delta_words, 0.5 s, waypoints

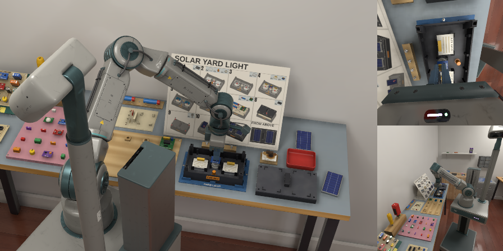R 136 1400 1341, -1 100 0, -17 0 -99, 7. Base. Camera 1453, 2 69 73, 100 -3 0

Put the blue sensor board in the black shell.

R right 1 down 6 tipaway 0 close 7 B500500500
